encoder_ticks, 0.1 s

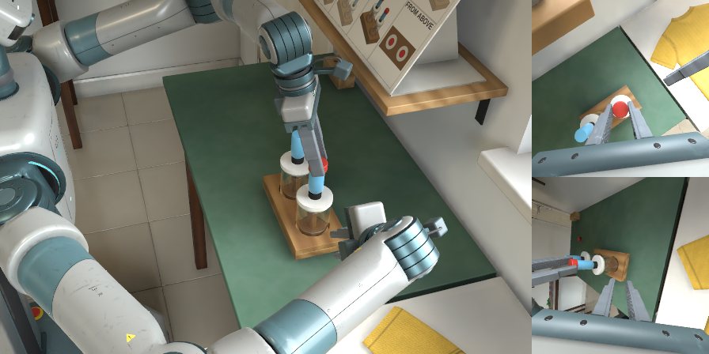R joints 103 68 -93 90 -44 81 -158, 580 -345 944, 0 71 -71, 1 -71 -71, 26. L joints 110 -4 -83 79 95 -90 59, 593 -185 997, 25 -12 -96, -43 -90 0, 34. Torso joints 519. Base. Camera 251 -992 1720, 21 72 -66, 96 -27 1
3221,2819,987,3077,1549,2964,252,26,3301,2002,1104,2944,3129,1018,2719,34,519,0,0,2048

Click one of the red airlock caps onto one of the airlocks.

3221,2819,987,3077,1549,2964,252,26,3299,2003,1103,2947,3127,1020,2721,24,520,0,0,2048
